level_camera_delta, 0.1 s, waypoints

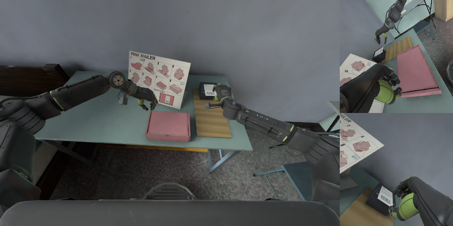R 268 509 527, 4 80 59, 4 -59 80, 33, tips 15 22 125, 21 70 125, 4 70 125, -12 70 122, -27 72 109. L -111 491 405, -1 100 0, -96 -1 -26, 10, tips 16 -37 122, 21 -61 124, 4 -63 124, -12 -65 122, -28 -67 109. Base. Head 0 53. Camera 1434, 0 80 61, 100 0 0

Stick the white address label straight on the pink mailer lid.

R500500502501500500495t500504499i500498500m500500500r500501500l500500500 L500501499500498500510t499508502i500496501m500499500r500500500l500500500 B500500500 E502499
